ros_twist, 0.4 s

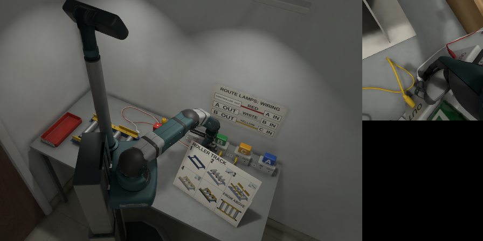R 517 396 32, 56 -23 -79, -72 33 -61, 0, tips 20 36 106, 19 56 108, 6 45 63. Base. Camera 127 -643 1473, 11 67 -73, 99 -8 7

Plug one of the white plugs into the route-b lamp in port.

twist: {linear: {x: 0.006, y: 0.010, z: 0.003}, angular: {x: 0.02, y: -0.02, z: 0.04}}
gripper: {position: 0.000}
thumb: {thumb_x: 0.000, thumb_y: 0.008, thumb_z: -0.006}
index: {index_x: 0.005, index_y: -0.010, index_z: -0.007}
middle: {middle_x: 0.000, middle_y: 0.000, middle_z: 0.000}
cmd_vel: {linear: {x: 0.000, y: 0.000}, angular: {z: 0.000}}
